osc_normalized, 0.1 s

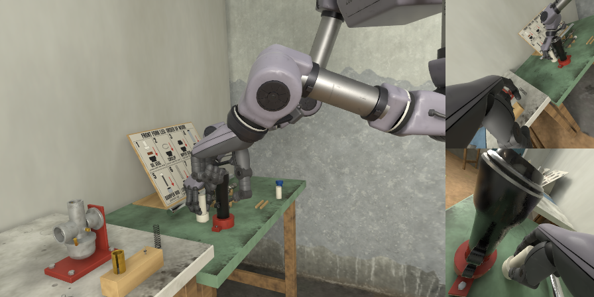R 479 -244 42, -1 5 -100, 71 70 3, 20, tips 17 26 124, 22 61 125, 5 61 124, -12 43 56, -28 40 51. L 417 198 233, 9 -4 -100, -69 72 -9, 34, tips 15 -13 112, 24 -80 113, 5 -43 74, -11 -40 66, -27 -37 59. Base. Camera 426 747 415, -3 -98 -18, -100 4 -6

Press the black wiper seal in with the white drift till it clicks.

[0.000, 0.000, 0.000, 0.000, 0.000, 0.000, 0.89, -0.013, -0.087, 0.029, 0.003, 0.042, 0.016, 0.000, 0.036, 0.020, 0.000, 0.000, 0.000, 0.000, 0.000, 0.000, 0.000, 0.000, 0.000, 0.000, 0.000, 0.000, 0.29, 0.000, 0.000, 0.000, 0.000, 0.000, 0.000, 0.000, 0.000, 0.000, 0.000, 0.000, 0.000, 0.000, 0.000, 0.000, 0.000, 0.000, 0.000]
